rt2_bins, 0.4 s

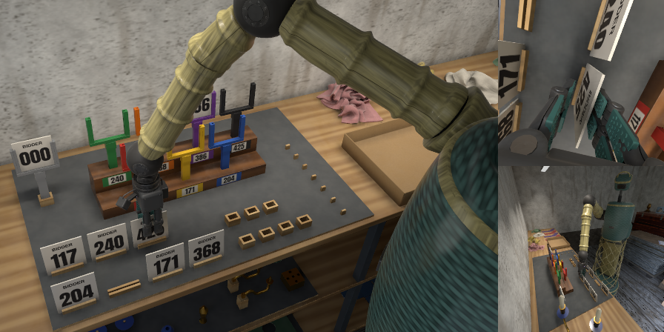R 786 -66 86, 0 -1 -100, 85 -53 1, 29. Base. Camera 152 632 1121, 35 -67 -66, -85 -52 8

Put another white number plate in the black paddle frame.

0 128 128 124 128 128 128 189 128 128 128
